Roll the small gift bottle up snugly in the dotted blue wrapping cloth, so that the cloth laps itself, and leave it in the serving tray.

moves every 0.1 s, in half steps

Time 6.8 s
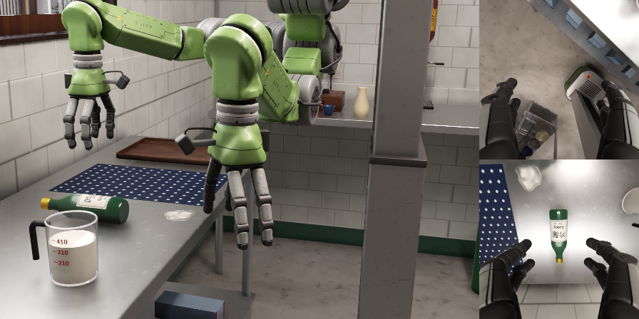C515 R423574564500600500476500403085t518449647i518550647m482550647r482450647e491523598 L500580459500600500464500593126t518574647i518426647m482426647r482574647e526545525

R502520499e498520499 L502520499e499522498
R502534499e499534498 L502536499e499536498
R502546501e500544500 L502546501e499548498
R503554503e500550500 L502552501e500554500
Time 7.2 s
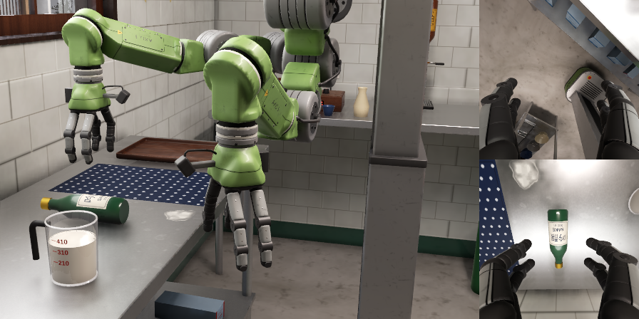C515 R423583563500600500476500403085t518449647i518550647m482550647r482450647e491530598 L500589458500600500464500593126t518574647i518426647m482426647r482574647e526553525

R503550503e500550500 L502550501e499552498
R502542501e498546499 L503544503e499546498
R502540501e498542499 L502540501e499544498
R502534501e499538498 L502534501e499536498
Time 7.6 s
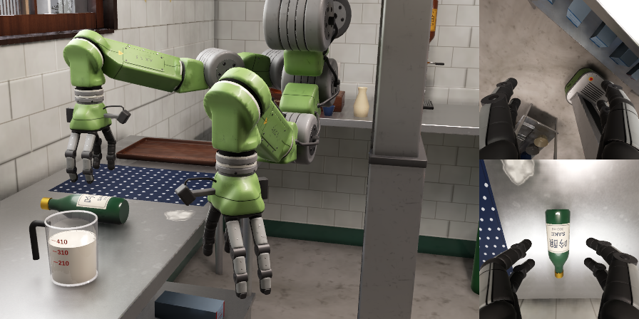C515 R423592564500600500476500403085t518449647i518550647m482550647r482450647e491540598 L500598458500600500464500593126t518574647i518426647m482426647r482574647e526563525

R502520501e498528499 L502520501e500524500
Re498510499 L502506501
hold
hold
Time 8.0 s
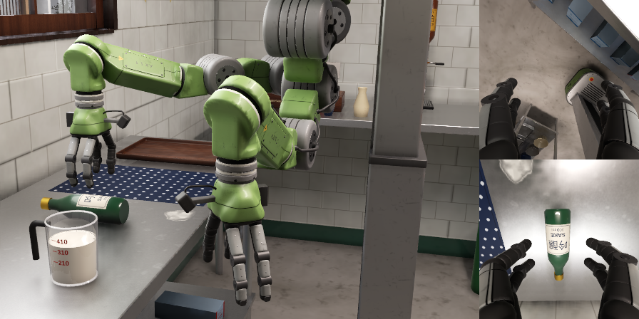C515 R423594564500600500476500403085t518449647i518550647m482550647r482450647e491544598 L500601458500600500464500593126t518574647i518426647m482426647r482574647e526566525

hold
hold
R495530506t500504500i500497500m500497500r500503500
R488560508t500506499i500494500m500494500r500506500
R488566508t500503500i500499500m500499500r500501500
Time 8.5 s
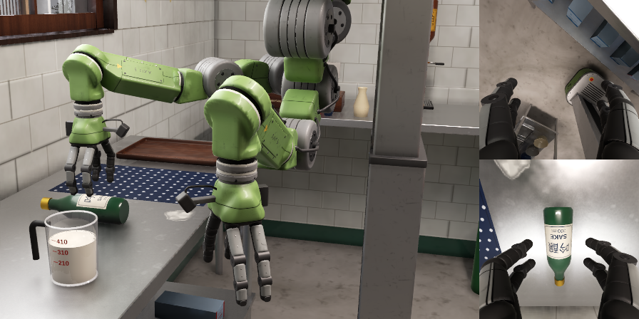C515 R422601564501600500476501403080t518452647i518548647m482548647r482452647e490546599 L500601458500600500464500593126t518574647i518426647m482426647r482574647e526566525

R492554507t500502500i500496500m500496500r500504500
R497548505t500507499i500489499m500489499r500511499
R501540502t500498500i500498500m500498500r500502500
R502532501t500498500i500502500m500502500r500498500
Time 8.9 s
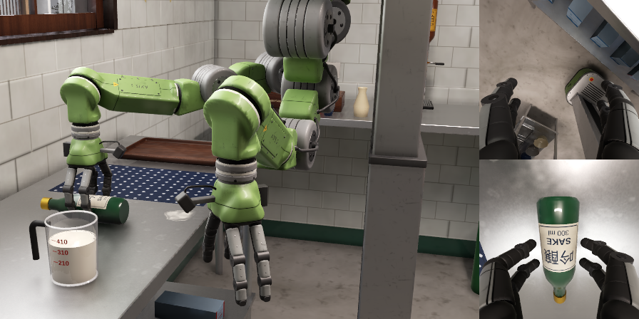C515 R420612565501600500476500403067t518457646i518541646m482541646r482459646e489550599 L500601458500600500464500593126t518574647i518426647m482426647r482574647e526566525

R504526501
R504516501i500504500m500504500r500496500
hold
hold
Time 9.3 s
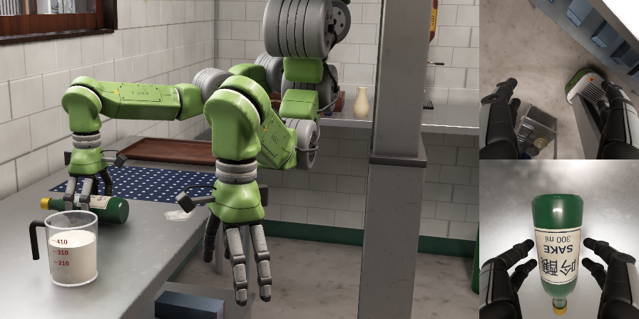C515 R420616565500600500476500403078t518453647i518547647m482547647r482453647e489552599 L500601458500600500464500593126t518574647i518426647m482426647r482574647e526566525

Rt500503500i500497500m500497500r500503500
Rt500508500i500492500m500492500r500508500
Rt500512500i500488500m500488500r500512500
Rt500511500i500489500m500489500r500511500
Rt500504499i500494499m500494499r500506499
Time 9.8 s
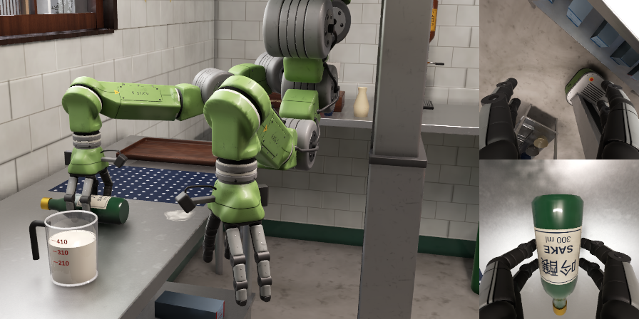C515 R420616565500600500476500403057t518464647i518537647m482537647r482463647e489552599 L500601458500600500464500593126t518574647i518426647m482426647r482574647e526566525

Rt500501500i500499500m500499500r500501500
Rt500503499i500496499m500496499r500504499
Rt500509499i500488498m500488498r500512498
Rt500514497i500480496m500480496r500520496
Rt500515497i500479495m500479495r500521495
R501494502t500513497i500482496m500482496r500518496
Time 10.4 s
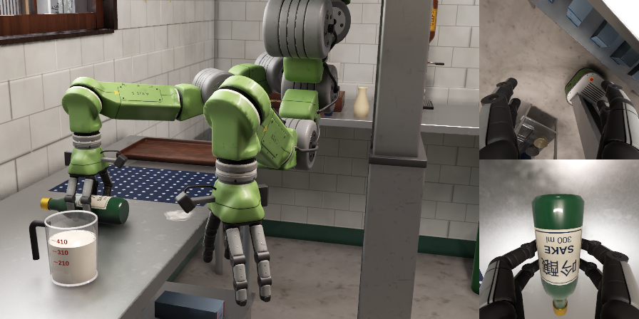C515 R420616565500600500476500403051t518467646i518534646m482533646r482466646e489552599 L500601458500600500464500593126t518574647i518426647m482426647r482574647e526566525

R501486502t500510498i500485497m500485497r500515497
R502474501t500508499i500488498m500488498r500512498
R502466501i500489498m500489498r500511498
R502462501t500507499i500490499m500490499r500510499
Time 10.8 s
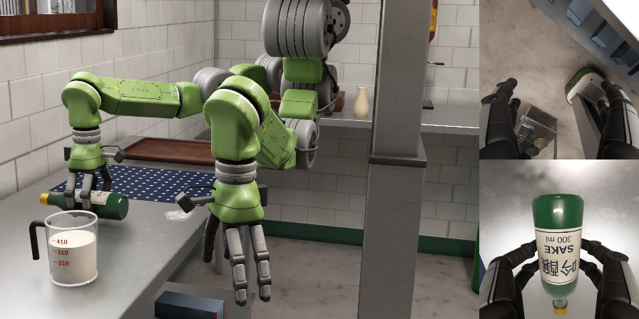C515 R420613565500600500476500403052t518466647i518534646m482534646r482466646e490551599 L500601458500600500464500593126t518574647i518426647m482426647r482574647e526566525

R502464501t500506499i500491499m500491499r500509499
R502468501m500492499
R502480501i500492499r500508499
R502490501t500505499m500492499
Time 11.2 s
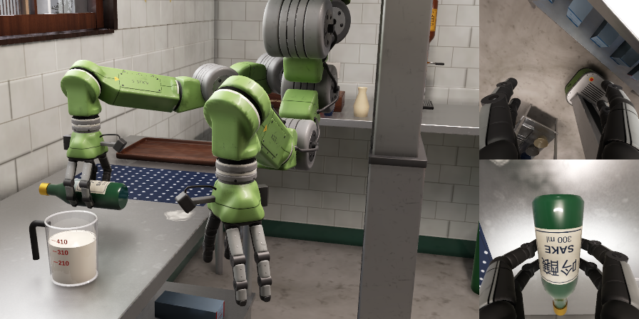C515 R420607565500600500476500403053t518466647i518535647m482534647r482466647e489549599 L500601458500600500464500593126t518574647i518426647m482426647r482574647e526566525

Rm500493499r500507499
Ri500493499
R504494505500498500500
R509494529500486500500
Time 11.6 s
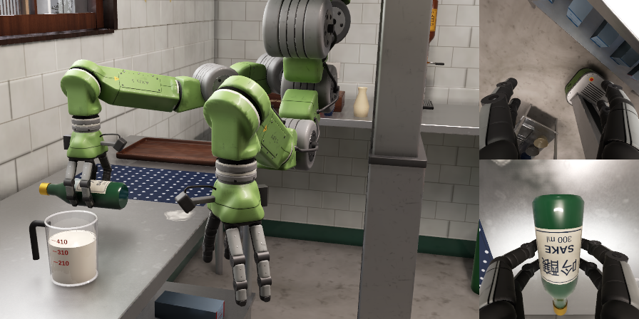C515 R420607566500600500478500402053t518466647i518535647m482534647r482466647e489549599 L500601458500600500464500593126t518574647i518426647m482426647r482574647e526566525

R516496552500472500500i500492498m500492498
R519496563498464501500
R519494563500464500500
R519496563500464500500
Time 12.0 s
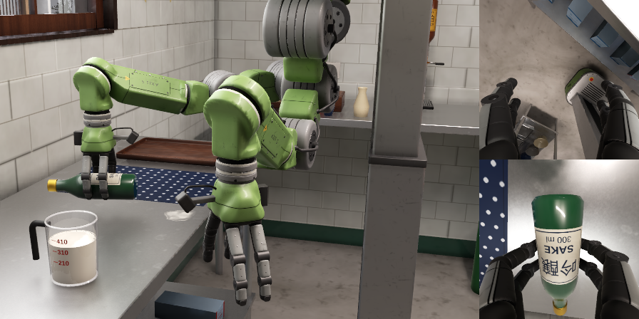C515 R424607579500600500504500400053t518466647i518534646m482534646r482466647e494554606 L500601458500600500464500593126t518574647i518426647m482426647r482574647e526566525

R517496562500464500500t500506499i500491499m500491499r500509499
R517496562502464499500r500509498
R519496561502464499500t500507499
R519496563500464500500
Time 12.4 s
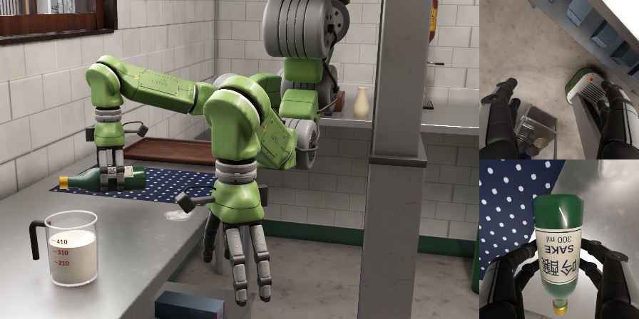C515 R427607592500600500531500405053t518466647i518535647m482534647r482466647e500557614 L500601458500600500464500593126t518574647i518426647m482426647r482574647e526566525

R519496563500464500500
R519496561502464499500
R517496562502464499500t500505499i500492499m500492499r500507499
R517496562500464500500m500493499
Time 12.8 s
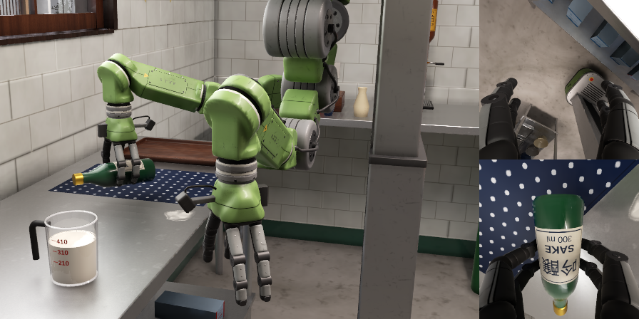C515 R430607606500600500556500417053t518466647i518535647m482534647r482466647e505558620 L500601458500600500464500593126t518574647i518426647m482426647r482574647e526566525

R519498561500464500500t500504499i500493499
R519498561502464499500
R517496564502464499500
R517496562500464500500t500506499i500491498m500492498
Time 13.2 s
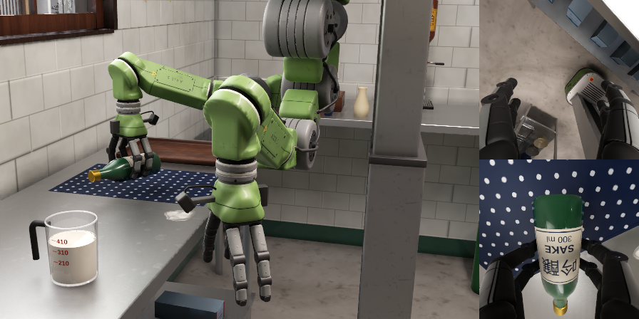C515 R434607619500600500576500435053t518466647i518535647m482534647r482466647e509558626 L500601458500600500464500593126t518574647i518426647m482426647r482574647e526566525

R518498559500466500500m500491498r500508498
R517498557502468499500i500490498r500509498
R516496552502472499500i500491498
R514496546500474500500
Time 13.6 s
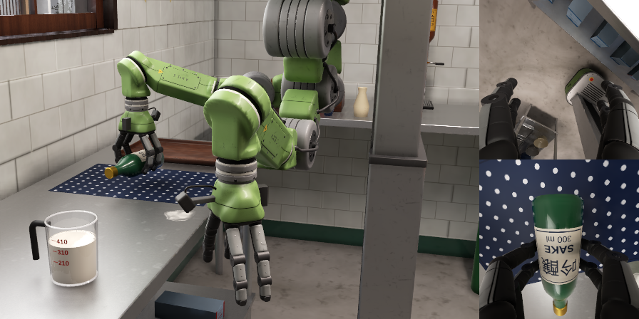C515 R437607630500600500588500452053t518466647i518534647m482534647r482466646e513557630 L500601458500600500464500593126t518574647i518426647m482426647r482574647e526566525

R513498542500476500500
R512498538502480499500
R510496533502484499500
R508496527500488500500
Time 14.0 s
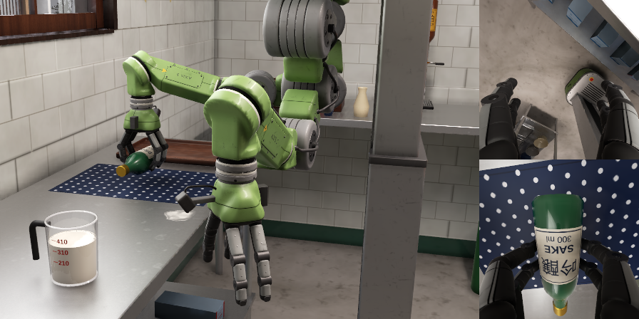C515 R439608638500600500595500468053t518466647i518534647m482534647r482466646e515557633 L500601458500600500464500593126t518574647i518426647m482426647r482574647e526566525

R506498521500490500500
R507504517500492500500
R507508515500494500500
R507514515500494500500
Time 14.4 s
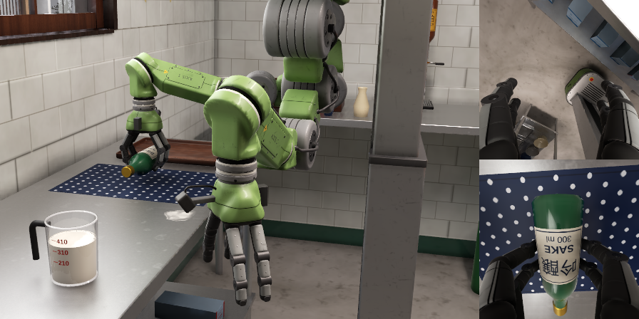C515 R440610642500600499596500473053t518466647i518534647m482534647r482466646e516557634 L500601458500600500464500593126t518574647i518426647m482426647r482574647e526566525

R506518513
R505522509501496502500
R504524505t500505499i500493499m500493499r500507499
R502514501t500502500i500498500m500498500r500502500
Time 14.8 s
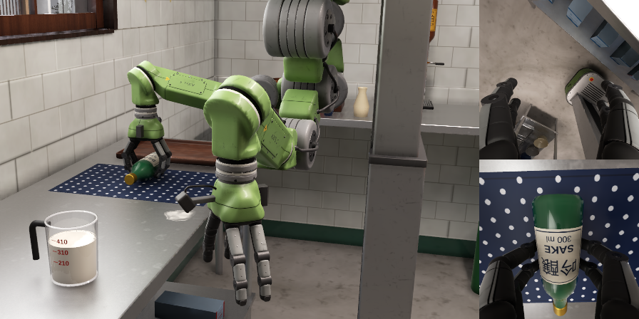C515 R440616644500600500597500476053t518466647i518534647m482534647r482466647e517560635 L500601458500600500464500593126t518574647i518426647m482426647r482574647e526566525

Rt500499500i500501500m500501500r500499500
R502496499500500500500t500498500i500501500m500501500r500499500
Rt500498500i500502500m500502500r500498500
Rt500498500i500502500m500502500r500498500
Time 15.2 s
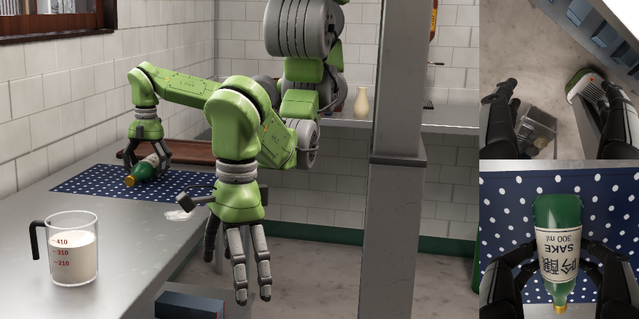C515 R440615644500600500597500476057t518463647i518536647m482536647r482463647e517560635 L500601458500600500464500593126t518574647i518426647m482426647r482574647e526566525

Rt500495500i500505500m500506500r500494500
Rt500491500i500509500m500510500r500490500
Rr500492500
hold
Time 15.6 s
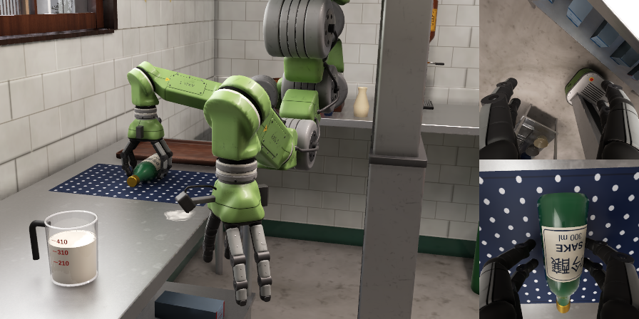C515 R440615644500600500597500476073t518455647i518544647m482545647r482455647e517560635 L500601458500600500464500593126t518574647i518426647m482426647r482574647e526566525

hold
hold
hold
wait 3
R501500502
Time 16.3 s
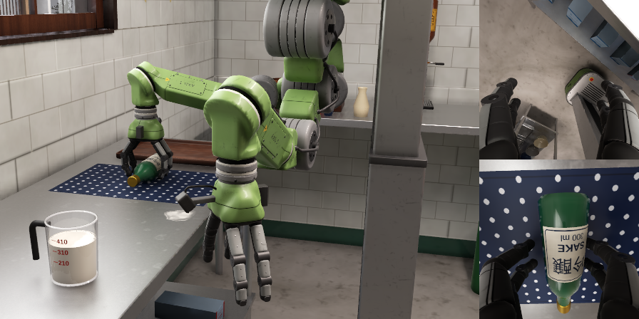C515 R440616644500600500597500476075t518454647i518545647m482546647r482455647e517560635 L500601458500600500464500593126t518574647i518426647m482426647r482574647e526566525

R499500502
hold
hold
hold
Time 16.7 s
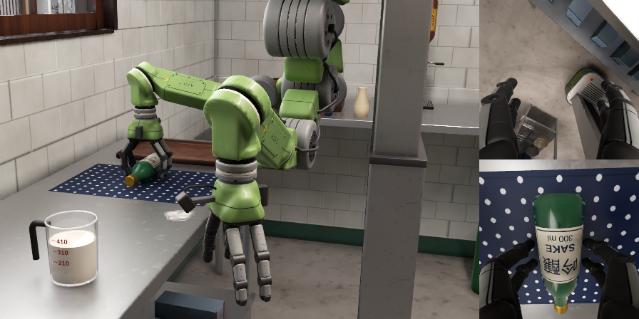C515 R440616644500600500597500476075t518454647i518545647m482546647r482455647e516560635 L500601458500600500464500593126t518574647i518426647m482426647r482574647e526566525

hold
R504470499
R504444499
R506442500
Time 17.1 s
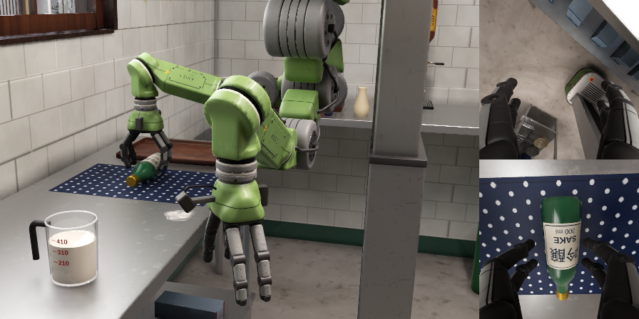C515 R440608644500600500597500476075t518454647i518545647m482546647r482454647e516557635 L500601458500600500464500593126t518574647i518426647m482426647r482574647e526566525

R508452500502500499500t500503500i500498500m500498500r500503500
R513466496t500505500i500495500m500492500r500505500e506496498
R524482491m500490500e515510495
R554494479t500505500i500495500m500495500r500505500e545520491
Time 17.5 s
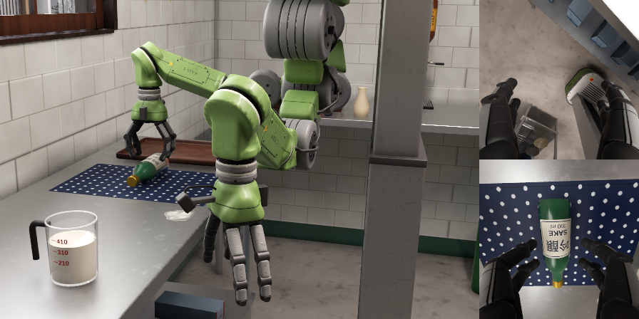C515 R443603643500600501597500475068t518458647i518542647m482541647r482458647e518556634 L500601458500600500464500593126t518574647i518426647m482426647r482574647e526566525

R584496466t500505500i500495500m500495500r500505500e571530487 Le500498500
R599498460t500505500i500495500r500505500
R600498457t500504499i500494499m500492499r500506499
R593500461t500501500i500498500m500499500r500502500
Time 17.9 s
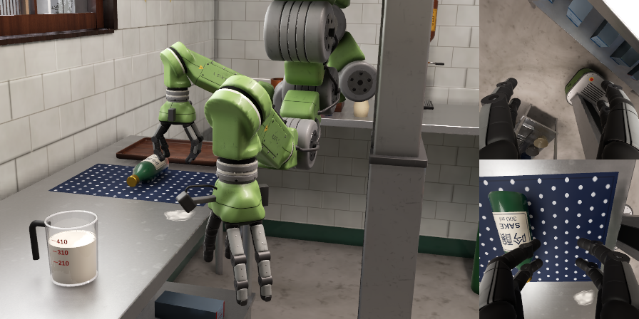C515 R465602633499600501597501475055t518464646i518536646m482534647r482464646e536562631 L501601458500600500464500593126t518574647i518426647m482426647r482574647e526566525

R584508468
R570530477
R556554485
R539562492
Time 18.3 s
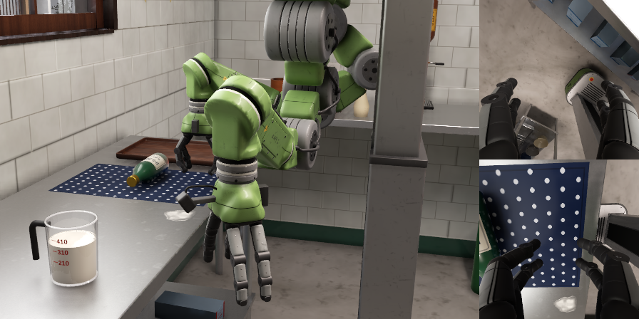C515 R478609629499600501597501476057t518464647i518536647m482536647r482464647e551568630 L500601458500600500464500593126t518574647i518426647m482426647r482574647e526566525

R524556497
R512542498
R504528499
R500520500
